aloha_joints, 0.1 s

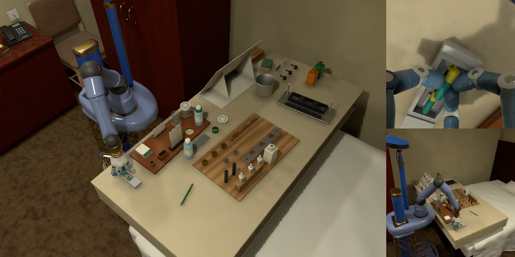R joints 60 34 19 120 -20 28 -115, 347 -277 884, 3 0 -100, 4 100 0, 9, tips 0 -16 132, 9 6 131, -9 6 131. Torso joints 579. Base. Camera 1343 -759 2332, -47 48 -74, 75 66 -5
[1.053, 0.589, 0.324, 2.092, -0.344, 0.492, -2.009, 0.06, 0.000, -0.016, 0.132, 0.009, 0.006, 0.131, -0.009, 0.006, 0.131, 0.579, 0.000, 0.000, 0.000]

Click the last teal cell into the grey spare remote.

[1.054, 0.588, 0.324, 2.093, -0.342, 0.492, -2.007, 0.00, 0.000, -0.014, 0.131, 0.007, 0.003, 0.130, -0.008, 0.004, 0.130, 0.579, 0.000, 0.000, 0.000]
